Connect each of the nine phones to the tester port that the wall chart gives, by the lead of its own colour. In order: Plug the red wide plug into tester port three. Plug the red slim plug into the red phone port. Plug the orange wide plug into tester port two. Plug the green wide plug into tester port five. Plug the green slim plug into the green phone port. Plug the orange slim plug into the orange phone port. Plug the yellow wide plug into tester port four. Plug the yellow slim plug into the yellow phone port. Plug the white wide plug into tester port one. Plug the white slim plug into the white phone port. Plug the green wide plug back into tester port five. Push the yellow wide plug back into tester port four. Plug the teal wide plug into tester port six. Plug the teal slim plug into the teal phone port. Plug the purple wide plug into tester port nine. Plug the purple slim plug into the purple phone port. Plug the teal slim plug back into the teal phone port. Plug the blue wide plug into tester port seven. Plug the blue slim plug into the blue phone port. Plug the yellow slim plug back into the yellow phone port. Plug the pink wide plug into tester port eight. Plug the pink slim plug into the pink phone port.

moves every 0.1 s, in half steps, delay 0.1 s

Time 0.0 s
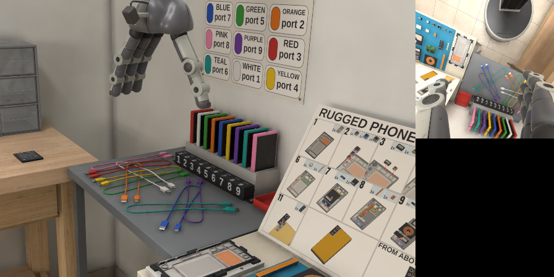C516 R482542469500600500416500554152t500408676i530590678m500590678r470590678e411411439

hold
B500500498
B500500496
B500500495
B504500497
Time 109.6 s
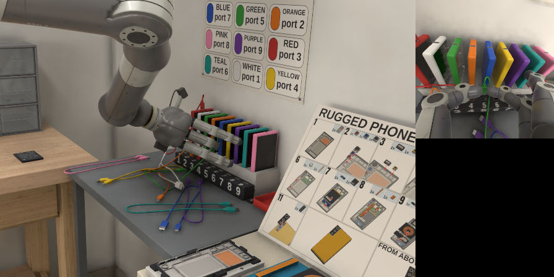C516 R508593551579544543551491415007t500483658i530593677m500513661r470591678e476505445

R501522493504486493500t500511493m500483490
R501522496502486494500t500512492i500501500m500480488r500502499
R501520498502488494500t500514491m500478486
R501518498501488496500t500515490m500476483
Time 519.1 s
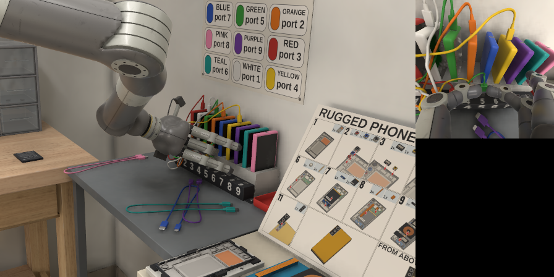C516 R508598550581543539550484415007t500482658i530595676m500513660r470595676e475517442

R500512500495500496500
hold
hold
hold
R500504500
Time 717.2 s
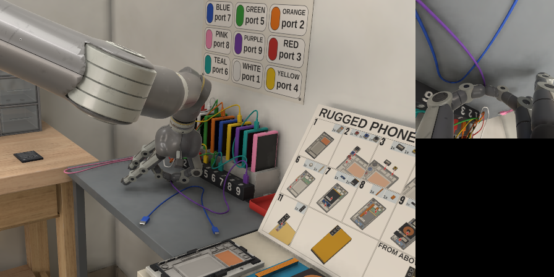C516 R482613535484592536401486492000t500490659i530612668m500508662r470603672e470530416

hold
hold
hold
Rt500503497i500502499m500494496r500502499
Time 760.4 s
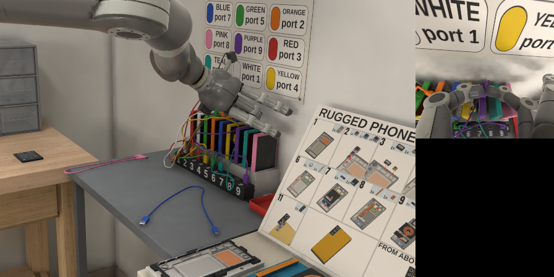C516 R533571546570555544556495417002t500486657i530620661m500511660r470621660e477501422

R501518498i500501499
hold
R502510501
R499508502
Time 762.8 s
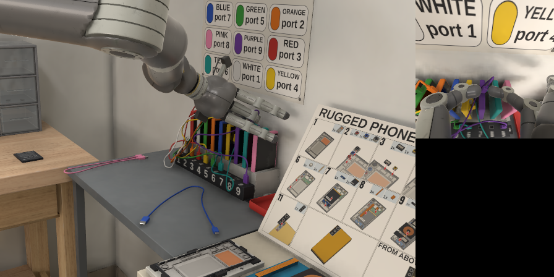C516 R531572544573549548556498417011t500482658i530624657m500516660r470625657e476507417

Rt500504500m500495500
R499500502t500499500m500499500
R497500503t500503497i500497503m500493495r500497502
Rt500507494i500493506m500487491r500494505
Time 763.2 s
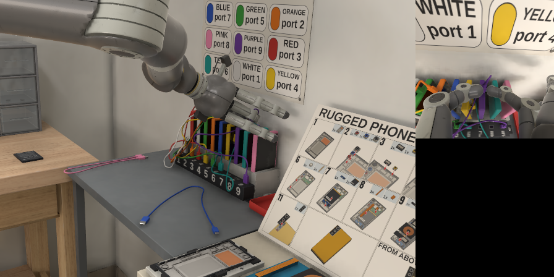C516 R531571544573549548556498417005t500485659i530624657m500514661r470625657e476507417

R499500502t500510493i500493506m500483489r500493506
Ri500492506m500484491r500492506
Rt500511494i500492506m500483491r500492506
Ri500492506r500492506
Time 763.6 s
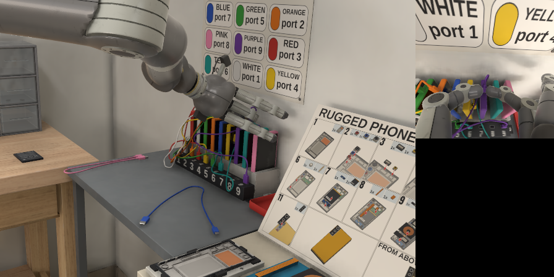C516 R530571544573549548556498417004t500484658i530617663m500512659r470617663e476507417

Rt500511493i500492505r500492505
Ri500492505r500492505
Ri500492505r500492505
R500500500i500492505r500492505
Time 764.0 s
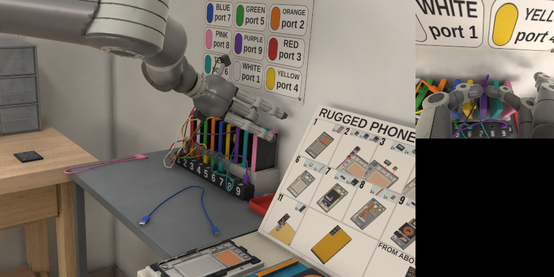C516 R530571544573549548556498417004t500484658i530607670m500512660r470607670e476506417

R500494500r500492504
R500486500
R495482496
R489486491r500497501
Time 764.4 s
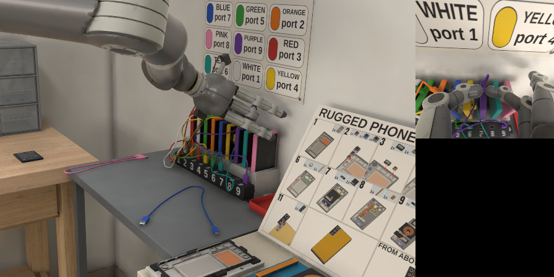C516 R530570544573549548556498417004t500484658i530599675m500512660r470598675e476505417

R483488483
R477490475
R475492471
R478496468
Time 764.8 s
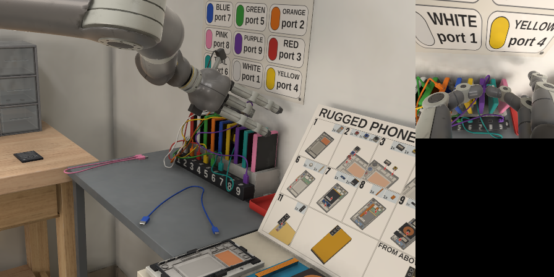C516 R527567541573549548556498417004t500484658i530599675m500512660r470595676e475503413

R480500465
R483502464e489504461
R485500466
R488502468
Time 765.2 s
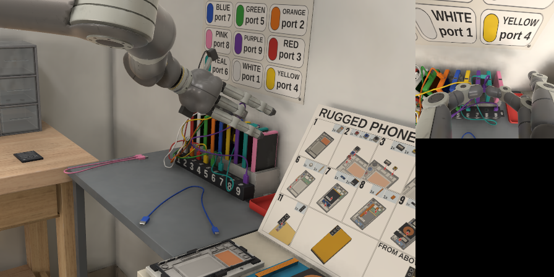C516 R522567533573549548556498417004t500484658i530599675m500512660r470595676e473503405

R492504482
hold
R500500500
hold
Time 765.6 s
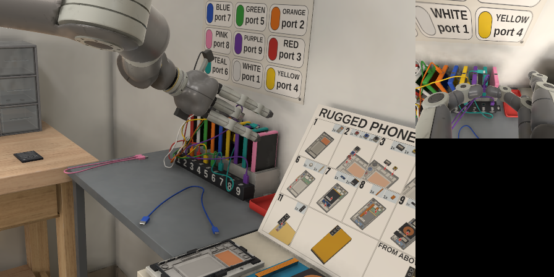C516 R520567529573549548556498417004t500484658i530599675m500512660r470595676e472502401

hold
R501496520498498499500
R505494541496498499500
R505494549493498499500
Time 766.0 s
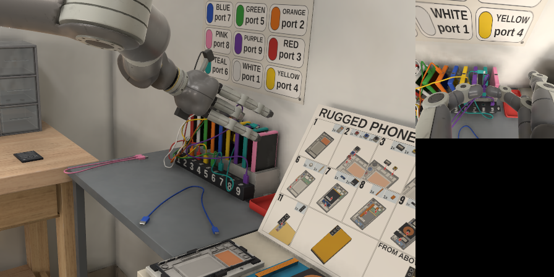C516 R520566530573549548556498417004t500484658i530599675m500512660r470595676e473502403

R506494548494498500500e512492550
R511496539496498502500e508498536
R515500531e509498532
R518502528
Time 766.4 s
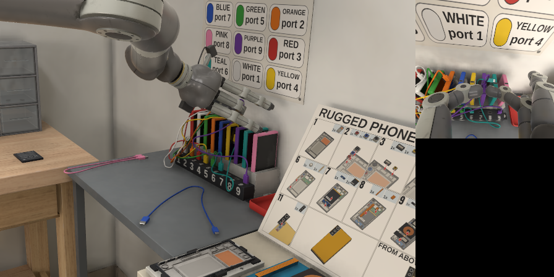C516 R522566540572551547558495418004t500484658i530599675m500512660r470595676e475500414

R520504525
R520506523
R517508520
R512514513
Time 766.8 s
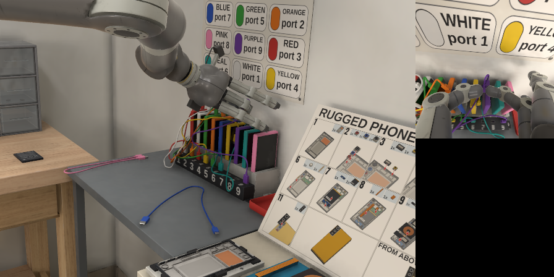C516 R527567546572551547558494419004t500484658i530599675m500512660r470595676e476500420

R508516507
R507512498
R507506492
R503502490
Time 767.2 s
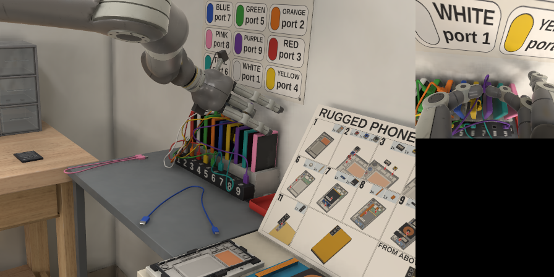C516 R529570548572551547558494419004t500484658i530599675m500512660r470595676e477502422

R503500490
R505498488e498508487
R503498490e498508487
R501500493e500498494
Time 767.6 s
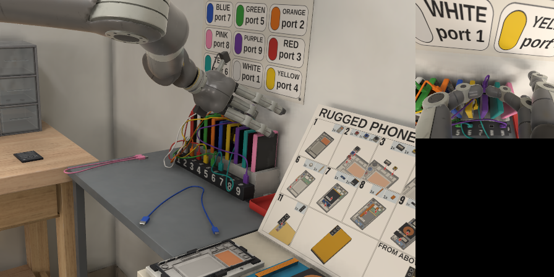C516 R530570546572551547558494419004t500484658i530599675m500512660r470595676e476502420

hold
hold
hold
hold
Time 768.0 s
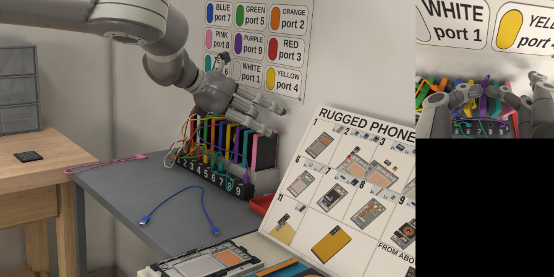C516 R530570545572551547558494419004t500484658i530599675m500512660r470595676e476502419

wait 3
R498500499
R498502499
R500504500
R502506501
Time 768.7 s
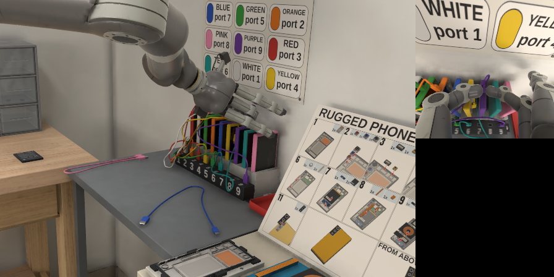C516 R530570544572551547558494419004t500484658i530599675m500512660r470595676e476502419

R502506501
hold
hold
Rt500514491i500500499m500482489
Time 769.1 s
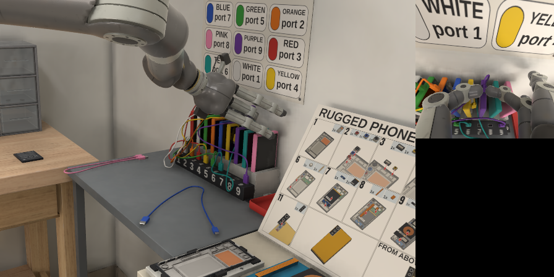C516 R530571545572551547558494419004t500484658i530599675m500512660r470595676e476502419

R502504501t500516489m500479486
R502506501i500499500m500478486
R500508500t500517489i500496501m500477486
R500510500i500496502
hold
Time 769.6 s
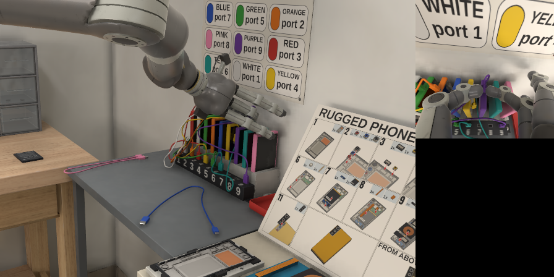C516 R530571545572551547558494419004t500484658i530597675m500512660r470595676e476503419

R502512501
R502516501
R500516500
R500516500
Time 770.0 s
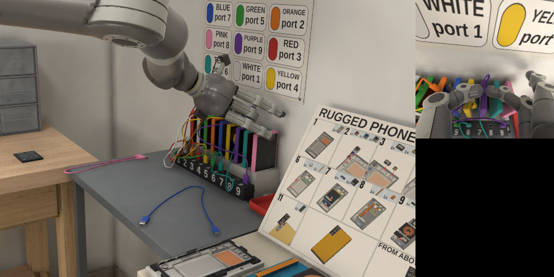C516 R530571545572551548558494419004t500485658i530595676m500512660r470595676e476503419

hold
hold
hold
hold
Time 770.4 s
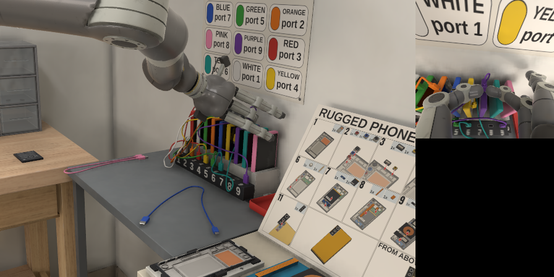C516 R530572545572551547558494419004t500485658i530595676m500512660r470595676e476504419

R500508500
hold
Rm500475484
hold
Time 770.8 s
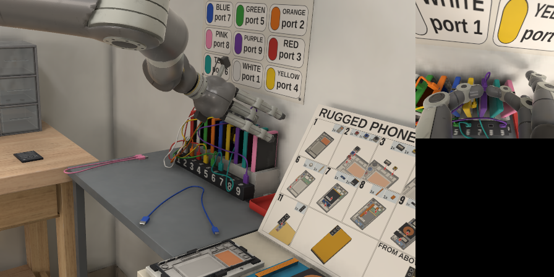C516 R530573545572551547558494419004t500485658i530595676m500513661r470595676e476504419

hold
hold
Rt500509494m500485492
R502504501t500501499m500498499
Rt500499500m500501500
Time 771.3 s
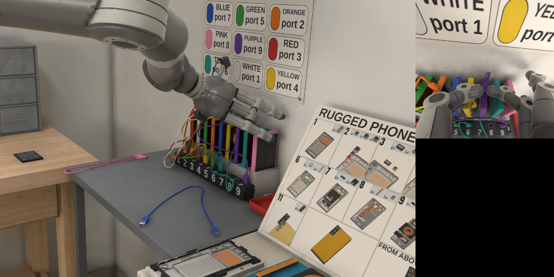C516 R530573545572551547558494419004t500485658i530595676m500513661r470595676e476504419

Rt500497500m500503500
Rt500495500m500504500
R500496500t500495500i500507497m500505500r500507497
R498490499i500517491r500518490
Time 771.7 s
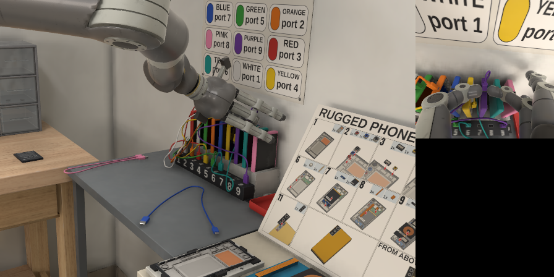C516 R530573545572551547558494419010t500482658i530595676m500516661r470595676e476504420

R500482500i500517490r500520488
R503482503500502503500i500516490r500518488
R505486504499502504500i500514490m500500499r500513490
R509492508499502507500i500511491r500509493
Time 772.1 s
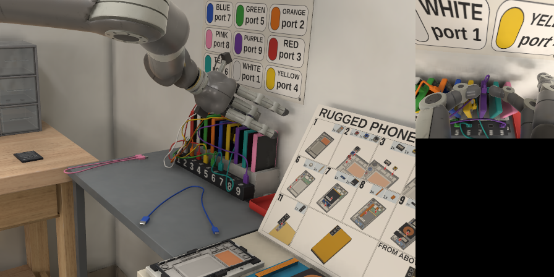C516 R531570545571552547557495418015t500480658i530616665m500518661r470617663e476502420

R511496509499502510500e502488513
R506498505499502507500i500505496r500503498e500496506
R502498501
hold
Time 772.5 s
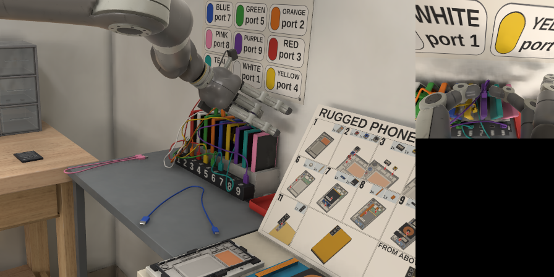C516 R532569547569556545556498417015t500480658i530622659m500518660r470625657e477499422

hold
R505500504t500504500m500496500
R506500505t500505500m500495500
R505500504t500505500
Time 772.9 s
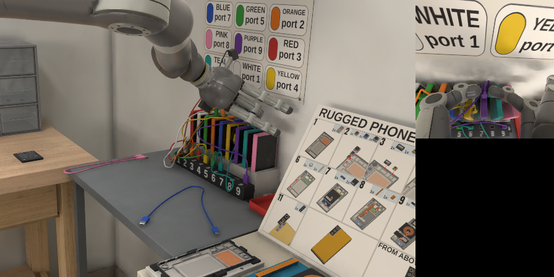C516 R533569547569556545556498417012t500481658i530625657m500516660r470623658e477499422

Rt500502499i500499501m500497499r500501499
R500504500t500505497i500496504m500491495r500498502
R498506499t500500499i500499500m500498499r500501498
R498506499t500503498i500498502m500494497r500499500
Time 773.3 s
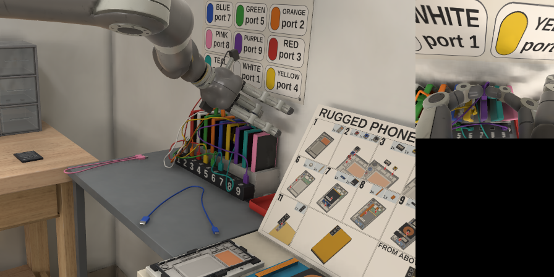C516 R533570547569556545556498417001t500486657i530623659m500510658r470622660e477499423

R497504497t500499501i500503497m500501502r500503497
R497504497t500501500i500502498m500499500r500503497
R497506497t500502499i500497502m500496499r500499500
R497506497t500502500i500494505m500497499r500495504
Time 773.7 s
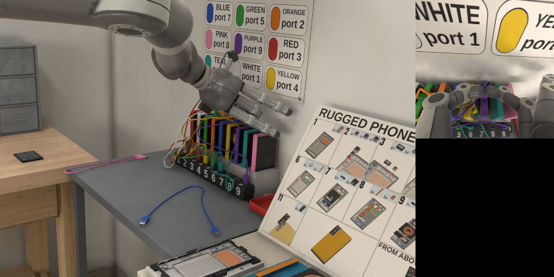C516 R533570547569556545556498417001t500485657i530620661m500510659r470618662e477500422

Ri500495504r500496503
R500506497t500501500i500499501m500499500
Ri500501499r500503497
Ri500503497m500500501r500506495
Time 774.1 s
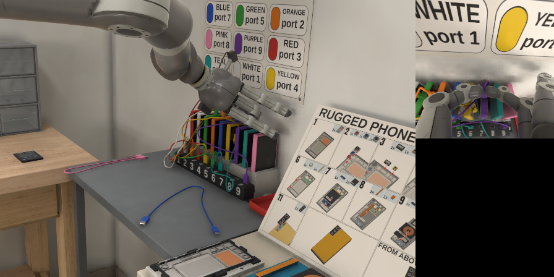C516 R532570547569556545556497417001t500486657i530614666m500510659r470610669e477500422

Rt500500501i500505496r500508494
Ri500507495r500509493
Ri500508494r500509493
Ri500506495r500507494
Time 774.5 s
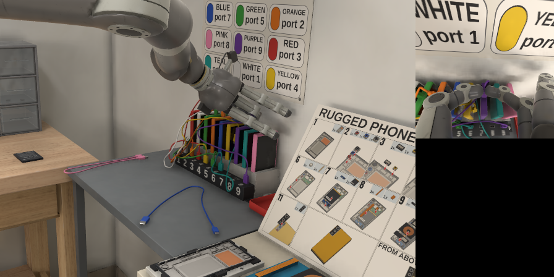C516 R532571546569556545556497417001t500485658i530617664m500510659r470615666e477500422

R500506500i500504497r500506495
R500508500r500505495
R500510500i500503497
R499512502r500505496
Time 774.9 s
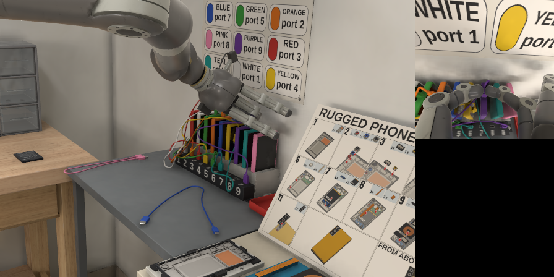C516 R532571546569556545556497417002t500485658i530621660m500510659r470618663e477500422

R499514502i500500499
R500514500m500500501
R500516500
R500516500i500501500r500502498
